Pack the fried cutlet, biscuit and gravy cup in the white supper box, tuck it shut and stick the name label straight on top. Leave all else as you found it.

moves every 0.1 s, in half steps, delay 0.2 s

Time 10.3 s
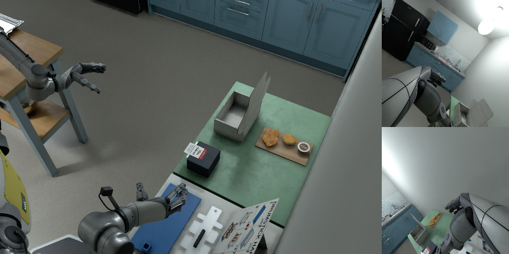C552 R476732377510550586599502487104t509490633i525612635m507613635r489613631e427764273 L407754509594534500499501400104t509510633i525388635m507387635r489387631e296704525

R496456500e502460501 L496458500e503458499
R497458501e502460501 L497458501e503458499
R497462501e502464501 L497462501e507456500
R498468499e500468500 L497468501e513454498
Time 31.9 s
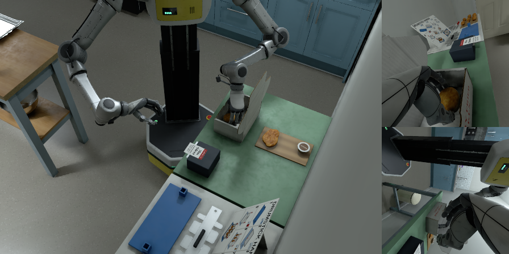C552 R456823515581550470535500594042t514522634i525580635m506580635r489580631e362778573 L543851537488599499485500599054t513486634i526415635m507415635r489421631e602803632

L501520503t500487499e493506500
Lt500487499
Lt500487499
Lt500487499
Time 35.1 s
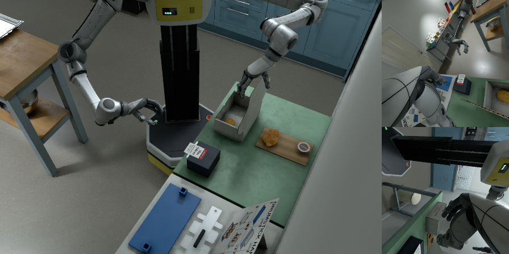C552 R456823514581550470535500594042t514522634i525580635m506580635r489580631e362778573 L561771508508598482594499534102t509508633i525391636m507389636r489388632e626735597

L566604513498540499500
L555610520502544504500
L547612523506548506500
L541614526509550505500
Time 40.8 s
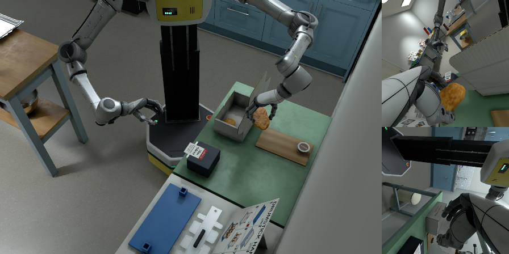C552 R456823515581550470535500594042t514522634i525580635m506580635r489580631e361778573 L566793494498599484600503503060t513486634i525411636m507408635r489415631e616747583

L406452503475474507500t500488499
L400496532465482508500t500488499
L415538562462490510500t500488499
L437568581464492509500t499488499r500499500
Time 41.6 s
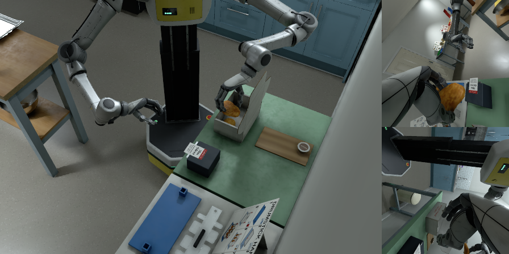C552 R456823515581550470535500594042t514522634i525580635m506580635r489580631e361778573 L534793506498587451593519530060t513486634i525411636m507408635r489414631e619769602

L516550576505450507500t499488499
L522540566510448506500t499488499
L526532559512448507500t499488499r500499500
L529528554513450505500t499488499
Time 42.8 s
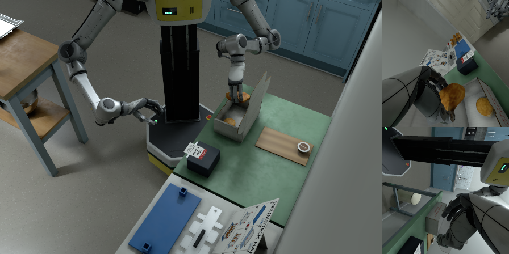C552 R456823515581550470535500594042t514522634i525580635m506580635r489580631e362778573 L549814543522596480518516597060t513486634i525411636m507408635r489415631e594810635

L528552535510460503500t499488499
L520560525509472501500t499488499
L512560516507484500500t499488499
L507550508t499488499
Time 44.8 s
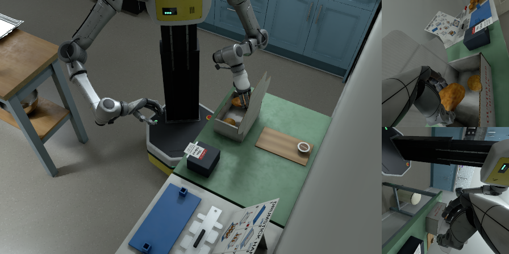C552 R456823515581550470535500594042t514522634i525580635m506580635r489580631e362778573 L557835552521598501476505597060t513486634i525411636m507408635r489415631e582817648

L500578504t499488499e491502523
L501562503t498488499e493502517
L501546503t498488499r500499500e495502509
L501532503t498488499e497500505
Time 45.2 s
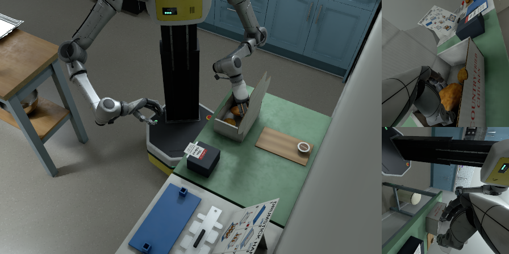C552 R456823515581550470535500594042t514522634i525580635m506580635r489580631e362778573 L557852553521598501476504597060t513486634i525411636m507408635r489415631e581817654

L501520503t498488499e496500502
Lt498488499r500501500e498500499
Lt498487498
Lt498488498
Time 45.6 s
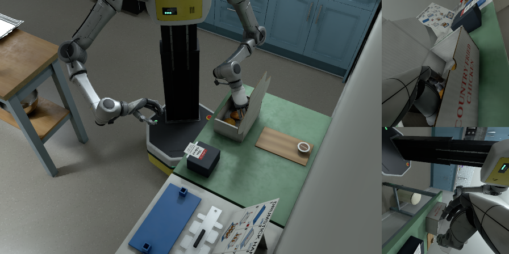C552 R456823515581550470535500594042t514522634i525580635m506580635r489580631e362778573 L557860552521598501476505597061t513486634i525411636m507408635r489414631e580817656

Lt498488499
Lt499494500i500502500m500503500r500501500
L501500503t500500501i500499500m500499500r500499500
L501498503
Lt500500499i500499500m500499500
L501484503t500500499i500499500r500498500
L501464503t500501500i500499500m500499500r500498500
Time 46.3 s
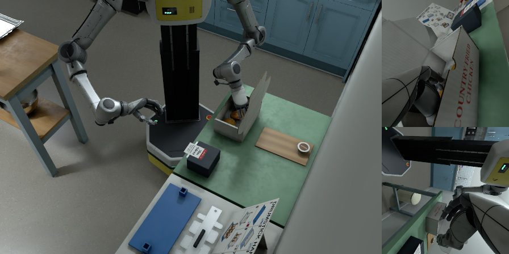C552 R456823515581550470535500594042t514522634i525580635m506580635r489580631e362778573 L557860553521598501476505597063t512488635i525410636m507406635r489414631e580817656

L500442500497502501500t499505500i500495500m500495500r500494500
L497426498495504501500t499509500i500492500m500492500r500488500
L488414489491512504500t498511500i500490500m500490500r500486500e525490477
L478404478482524508500m500494500e539482476
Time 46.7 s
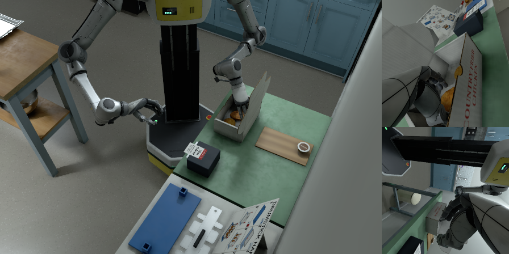C552 R456823515581550470535500594042t514522634i525580635m506580635r489580631e362778573 L557853552521598500477505597067t512490634i525407636m507404635r489411631e580817655

L471406470473536510500m500498500
L469416466470540512500m500501500
L467424462467542513500m500502500
L466430459467544513500
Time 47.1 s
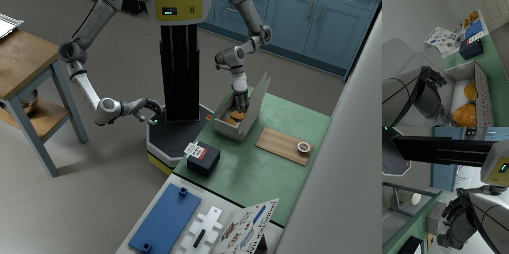C552 R456823515581550470535500594042t514522634i525580635m506580635r489580631e362778573 L552833547515598484493517598088t510501634i525398636m507395635r489397631e588814652

L468430456466544515500
L472426453465544517500
L476420449465544517500
L479410444468542516500
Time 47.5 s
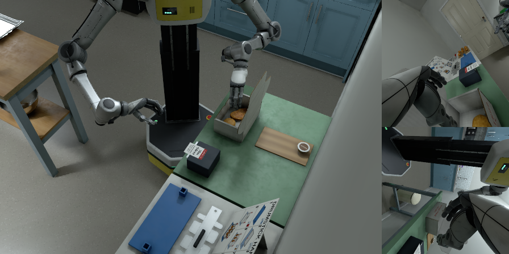C552 R456823515581550470535500594042t514522634i525580635m506580635r489580631e362778573 L544817537497591460520540589087t510501634i525398636m507397635r489397631e598807649

L486400444472536516500
L500390444478528515500
L511386449486518513500
L523384456495506509500
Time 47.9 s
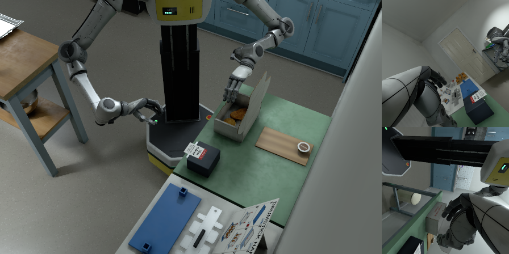C552 R456823515581550470535500594042t514522634i525580635m506580635r489580631e362778573 L539798525474579444539561569087t510501634i525398636m507397635r489397631e611795639

L535384460503496506500
L545386466509490505500e545396447
L555390469513484501500e545386459
L565396471520476498500
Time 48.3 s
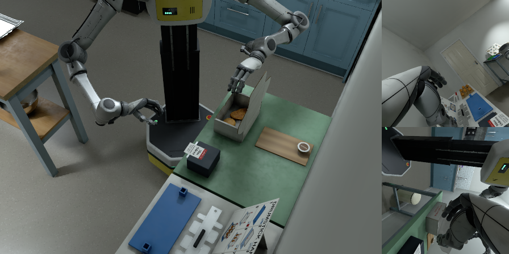C552 R456823515581550470535500594042t514522634i525580635m506580635r489580631e362778573 L543774514465575443539567563087t510501634i525398636m507397635r489397631e623777625

L579410472525472493500
L594426474528468491500
L604456477530468488500
L607498479531474483500
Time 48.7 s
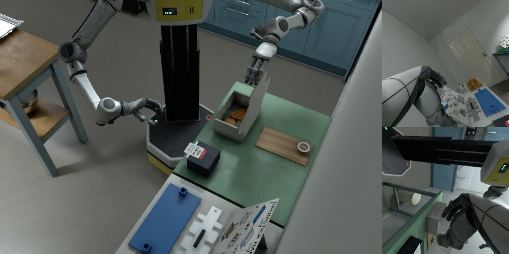C552 R456823515581550470535500594042t514522634i525580635m506580635r489580631e362778573 L557753507474583450529556578087t510501634i525397636m507397635r489397631e631750618

L605536482527480481500
L596566486523486481500
L584586491518492481500
L574596492516496481500
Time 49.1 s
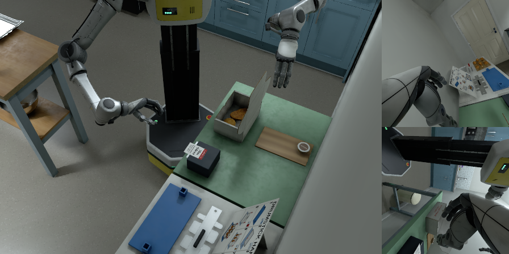C552 R456823515581550470535500594042t514522634i525580635m506580635r489580631e362778573 L583753502494595468516532593087t510501634i525397636m507397635r489397631e634732618

L566600494513498482500
L562604497510500483500
L557608498509502484500
L555610497509502484500
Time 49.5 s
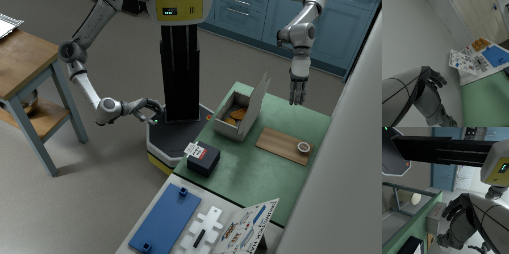C552 R456823515581550470535500594042t514522634i525580635m506580635r489580631e362778573 L599772501506598479517520597087t510501634i525397636m507397635r489397631e633735618

L550612497509504484500
L549612499508504486500
L547614499508504486500
L542614499505504487500
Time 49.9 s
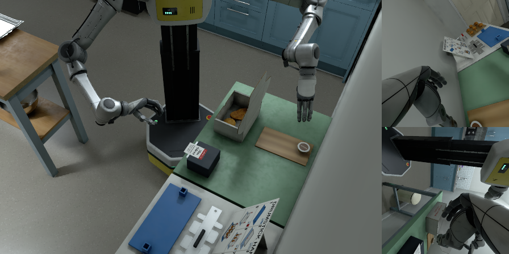C552 R456823515581550470535500594042t514522634i525580635m506580635r489580631e362778573 L611796500516598486520511597087t510501634i525397636m507397635r489397631e632744617

L538612499504504489500
L532606500506504490500
L522596501503504490500
L513582501
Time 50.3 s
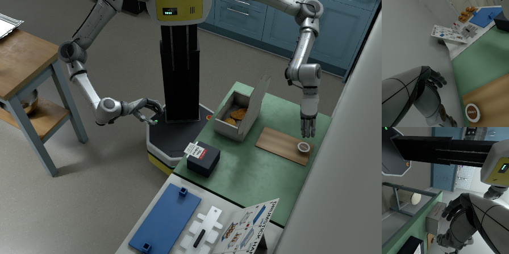C552 R456823515581550470535500594042t514522634i525580635m506580635r489580631e362778573 L622821499524597491524503597087t510501634i525397636m507397635r489397631e629756614

L506566501499500497500
L501552503e483530485
L498536503
hold
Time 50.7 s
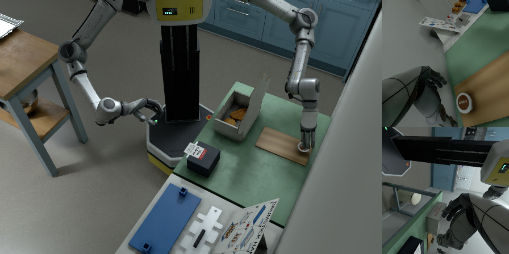C552 R456823515581550470535500594042t514522634i525580635m506580635r489580631e362778573 L626839499527596493526500597087t510501634i525397636m507397635r489397631e624765611

hold
hold
L496498502
L499506502t500498500i500502500m500503500r500504500
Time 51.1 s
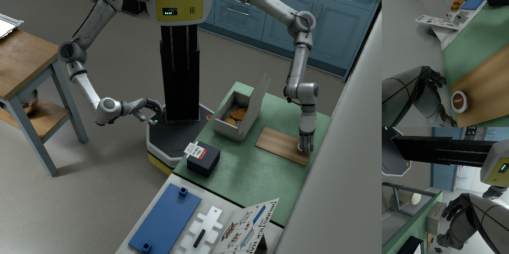C552 R456823515581550470535500594042t514522634i525580635m506580635r489580631e361778573 L626844499528596492526500597087t510501634i525397636m507397635r489397631e623768611

L499520502t501495500i500505500m500507500r500508500
L500534504t501492500i500508500m500510500r500510500
L500542504t502491500i500510500m500511500r500510500
L500542504t502490500i500510500m500510500r500510500
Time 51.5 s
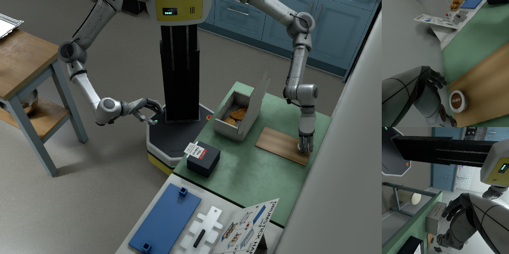C552 R456823515581550470535500594042t514522634i525580635m506580635r489580631e362778573 L626847499528596492526500597079t511497634i525401636m507402635r489403631e622769610

L498536503t502491500i500510500m500510500r500511500
L499524502t502491500i500510500m500510500r500511500
L499514502t502490500i500511500m500505500r500505500
L499506502t500502500i500505500m500500499r500504500
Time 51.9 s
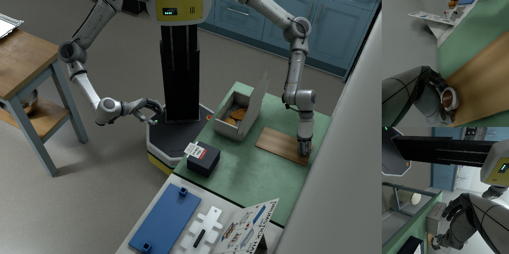C552 R456823515581550470535500594042t514522634i525580635m506580635r489580631e362778573 L626856500528596493526500597054t513485634i525414636m507416635r489417631e619774609

Lt500500499i500502499m500502499r500504500
Lt500494499i500504499m500503500
Lt501487499i500505499m500504500
Lt501487498i499506499m500503499
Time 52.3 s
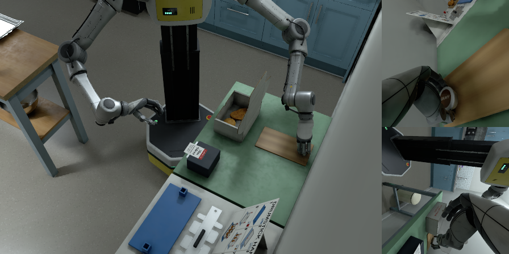C552 R456823515581550470535500594042t514522634i525580635m506580635r489580631e361778573 L626858500528596492526500597048t513484634i525420635m507419635r489424631e618776609

Lt501487499i499509499m500505499
Lt500488499m500506499r500503500
Lt500489498i499510498
Lt500489498
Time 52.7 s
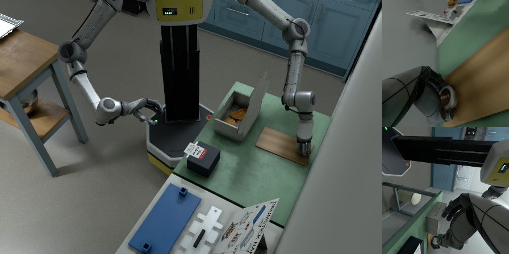C552 R456823515581550470535500594042t514522634i525580635m506580635r489580631e361778573 L626858499528596492526500597044t514480634i525420636m507420635r489424631e618776609

Lt500488498
Lt500488499i499508499
Lt500488499
Lt500488499
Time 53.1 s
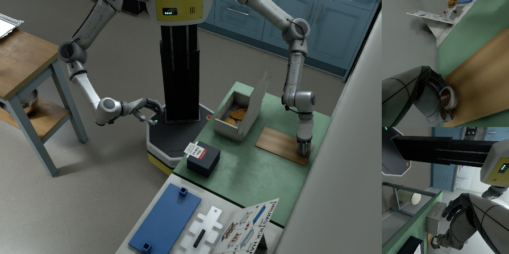C552 R456823515581550470535500594042t514522634i525580635m506580635r489580631e362778573 L626858499528596492526500597043t513481634i525421635m507421635r489427631e618776609

L496496502t500488498
Lt500488498
Lt500488498
Lt500488498i499509498
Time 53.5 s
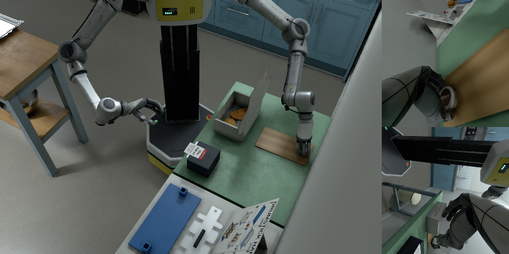C552 R456823515581550470535500594042t514522634i525580635m506580635r489580631e361778573 L626858499528596492526500597043t513481634i525421636m507421635r489427631e618776609

Lt500488498
L498494503t500488499
L496476502t500488499
L495452501t500488499
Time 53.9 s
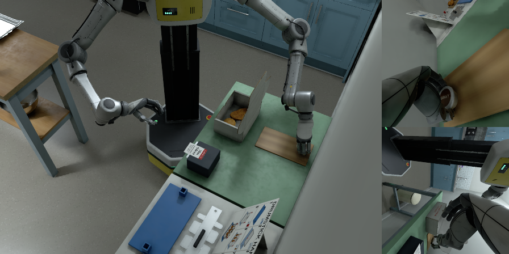C552 R456823515581550470535500594042t514522634i525580635m506580635r489580631e361778573 L626858500528596492526500597043t513481634i525421635m507421635r489427631e618776609

L488434497501502503500t500488498
L475424495501502505500t500488498
L457412487502502508500t500488498
L439406481503504511500t500488499
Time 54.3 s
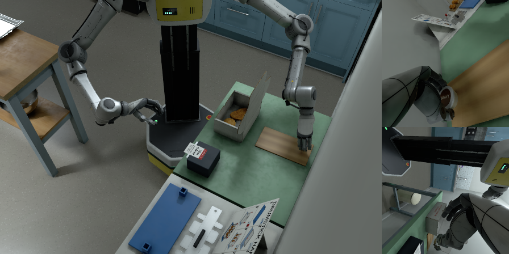C552 R456823515581550470535500594042t514522634i525580635m506580635r489580631e361778573 L624847499527596492526500596043t513481634i525421635m507422635r489427631e621771610

L425404475505506512500t499488499
L417406472504508514500t499488499
L414408473503508515500t499488498
L410412476503508515500t499487498
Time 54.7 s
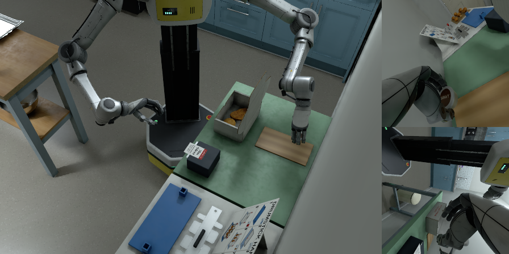C552 R456823515581550470535500594042t514522634i525580635m506580635r489580631e362778573 L611828494519598493530501596043t513481634i525421635m507422635r489427631e624762608

L405414477503510515500t499488498e490468457
L403418480500514516500t499488498
L401422484498516515500t499488498
L395426490498518515500t499488498
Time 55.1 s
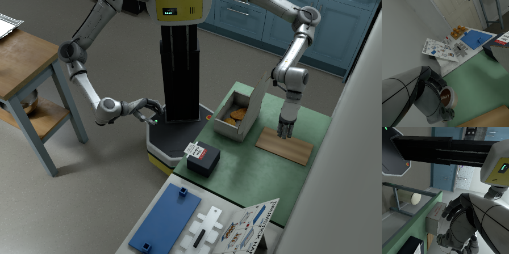C552 R456823515581550470535500594042t514522634i525580635m506580635r489580631e361778573 L591810489508599493536503593043t513481634i525421635m507422635r489427631e624755600

L393434498495524513500t499488498
L390442506491528511500t499488498
L385456519487534511500t499488498
L385470535482540508500t499488499
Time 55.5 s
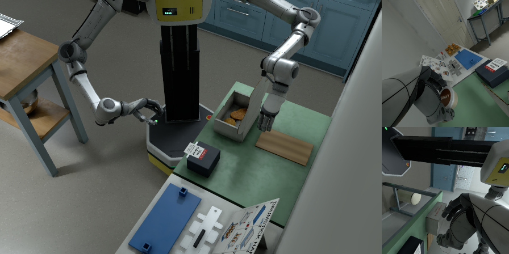C552 R456823515581550470535500594042t514522634i525580635m506580635r489580631e362778573 L568796487498599490549510586043t513481634i525421635m507422635r489427631e621752594

L391488552479544504500t499488499
L401506567477546500500t499488498
L422530587477540496500t499488498i500508499
L451546601482530492500t499488498
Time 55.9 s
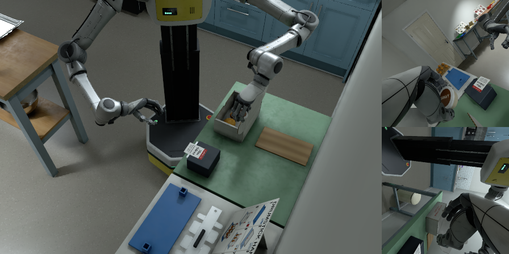C552 R456823515581550470535500594042t514522634i525580635m506580635r489580631e361778573 L544791494490597478572522566043t513481634i525421635m507422635r489427631e620754592

L493558604490510485500t499488498
L531564599500492479500t499488498
L557568589506478478500t499488498
L570568575509470477500t499488498
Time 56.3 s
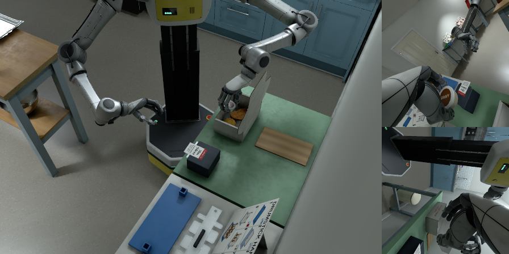C552 R456823515581550470535500594042t514522634i525580635m506580635r489580631e361778573 L539802517497595470583519553043t513481634i526421636m507422635r489427631e624763606

L568572562510468478500t498489498
L559574550511472481500t498489498m500505498
L541574533508480486500t499488498
L526572520505488491500t499488498
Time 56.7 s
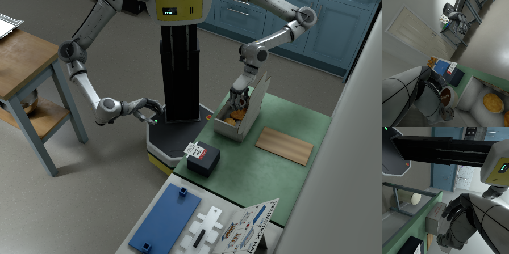C552 R456823515581550470535500594042t514522634i525580635m506580635r489580631e362778573 L552816529515596476573506569043t513481634i526421636m507422635r489427631e626767618

L512564511502494497500t499488499
L503548506t499488499
L501526503t499488499
Lt499488498
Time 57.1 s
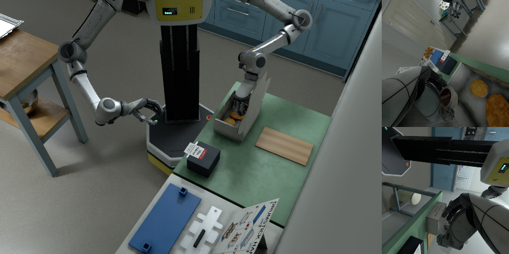C552 R456823515581550470535500594042t514522634i525580635m506580635r489580631e362778573 L557830533521596480567500574043t513481634i526421636m507422635r489427631e624775625

Lt499488498
Lt499488498
Lt499488498
Lt499488498
Lt499488498
L501500503t499488498i498508498
Lt499488498
Lt499488498
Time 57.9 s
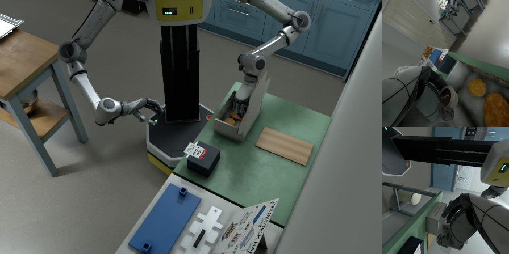C552 R456823515581550470535500594042t514522634i525580635m506580635r489580631e362778573 L557832533521596480567500574043t513481634i526421636m507422635r489427631e623777626

Lt499488499m500504499
Lt499488499
L499518502t499488498
L499552502t499488498
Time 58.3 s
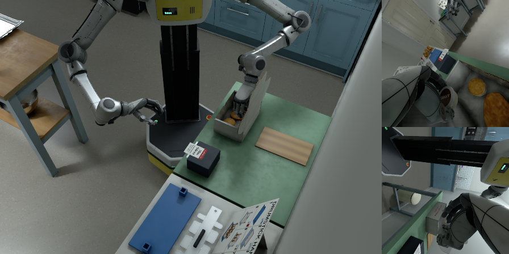C552 R456823515581550470535500594042t514522634i525580635m506580635r489580631e362778573 L557832533521596480567500574043t513481634i525421635m507422635r489427631e623777626

L499578502t499488498
L501586503t498488498
L500578504t498488498
L498560503t498488498
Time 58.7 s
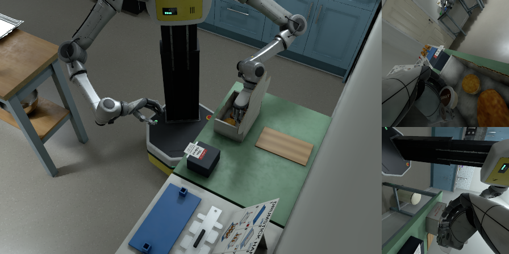C552 R456823515581550470535500594042t514522634i525580635m506580635r489580631e362778573 L557845533521596481567500574043t513481634i525421635m507422635r489427631e620782627

L499544502t498488498
L499530502t498488498
L499518502t498488498i500508499
Lt498488499
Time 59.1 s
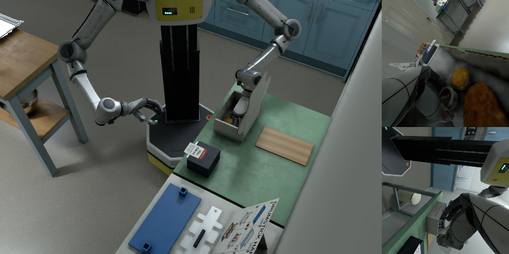C552 R456823515581550470535500594042t514522634i525580635m506580635r489580631e362778573 L557857533521596481567500574043t513481634i525421635m507422635r489427631e615790630

L501500503t498488499
Lt498488499
Lt498488498
Lt499494499i499504499m500502499
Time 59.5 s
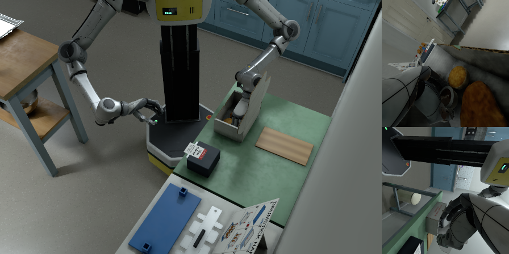C552 R456823515581550470535500594042t514522634i525580635m506580635r489580631e362778573 L557859533521596480567500574043t513481634i526421636m507422635r489427631e614791630

Lt500500499i500501500m500501500
L499496502t500501500i500499500m500499500r500499500
hold
L499496502t500500501i500499500m500499500r500498500
L501496503t500501500i500499500m500499500r500498500
L501486503t499504500i500495500m500495500r500495500
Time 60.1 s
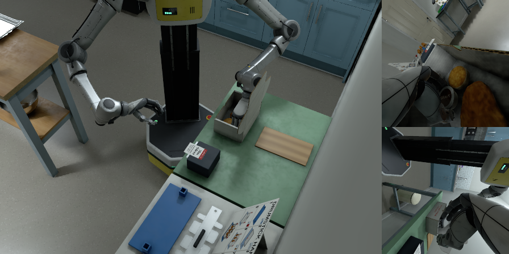C552 R456823515581550470535500594042t514522634i525580635m506580635r489580631e362778573 L557859533521596480567500574047t513483634i526420636m507420635r489427631e614791630

L499468502t499507499i500490499m500491500r500488500
L497448501t499508500i499489500m500489500r500485500
L497432501r500486500
L491418495496498502500t500502500m499496500r500492500
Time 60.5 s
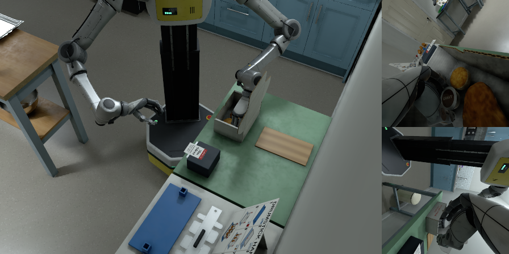C552 R456823515581550470535500594042t514522634i525580635m506580635r489580631e362778573 L557856533521596480567500574056t512487634i526414636m507415635r489420631e615789630

L481404489492496507500
L464402482485492514500t500499500
L446408469477490519500m500499500
L431416460470486524500
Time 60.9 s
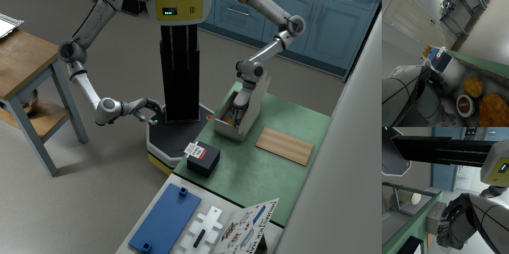C552 R456823515581550470535500594042t514522634i525580635m506580635r489580631e362778573 L555839531519595477566504575068t512492634i525407636m506408635r489406631e619784628

L425424454469482526500e431578488
L423426453469478526500e413588482
L423424453471474527500e395590474
L427420455474470524500e380584463
